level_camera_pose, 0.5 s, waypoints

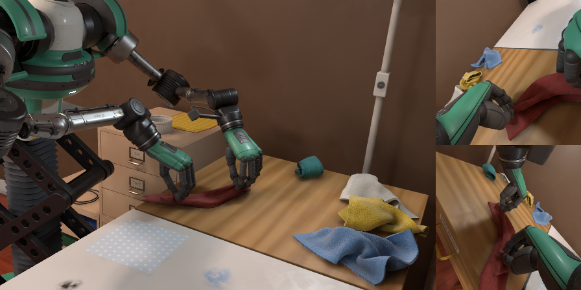R -67 466 984, 6 100 0, 100 -6 -5, 0, tips 16 44 122, 21 58 125, 4 55 124, -12 53 121, -28 54 109. L 80 464 1048, 1 100 0, -58 1 81, 0, tips 16 -44 122, 22 -58 125, 4 -55 124, -12 -52 122, -28 -54 109. Base. Camera 670, 2 33 94, 100 -7 0
R483617496506600500600494495000t500500500i500500500m500500500r500500500l500500500 L520616512501600500442501581000t500500500i500500500m500500500r500500500l500500500 B500500500

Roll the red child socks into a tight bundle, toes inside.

R484618496506600499600494496000t501509497i499492497m500498499r500501500 L520618513500600500441500581000t501492497i499509497m500501499l500499500 B501500500
